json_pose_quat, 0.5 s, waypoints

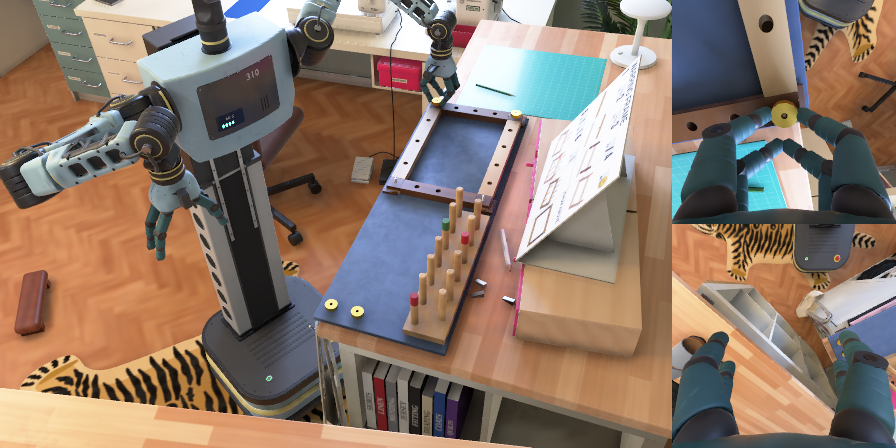R 401 -300 1218, 0 0 -100, 0 100 0, 112, tips 19 -66 131, 19 66 131, -19 66 131, -19 -66 131. L 145 606 969, 0 -1 -100, -95 -30 0, 21, tips 19 19 130, 19 -19 131, -19 -7 126, -19 5 126. Base. Camera 1314 -574 2049, -61 40 -69, 62 78 -9
{"right": {"position": [0.401, -0.300, 1.218], "rotation": [0.002, 0.000, -1.000, 0.001], "gripper": 0.112, "thumb": [0.019, -0.066, 0.131], "index": [0.019, 0.066, 0.131], "middle": [-0.019, 0.066, 0.131], "ring": [-0.019, -0.066, 0.131]}, "left": {"position": [0.145, 0.606, 0.969], "rotation": [0.003, 0.806, -0.592, 0.002], "gripper": 0.021, "thumb": [0.019, 0.019, 0.130], "index": [0.019, -0.019, 0.131], "middle": [-0.019, -0.007, 0.126], "ring": [-0.019, 0.005, 0.126]}, "base": [0.000, 0.000, 0.000]}

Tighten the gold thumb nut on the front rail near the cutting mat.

{"right": {"rotation": [0.001, 0.000, -1.000, 0.000]}, "left": {"position": [0.159, 0.604, 0.968], "rotation": [0.004, 0.527, -0.850, 0.001], "gripper": 0.007, "thumb": [0.019, 0.005, 0.126], "index": [0.019, 0.003, 0.122], "middle": [-0.019, -0.001, 0.124], "ring": [-0.019, -0.001, 0.124]}}
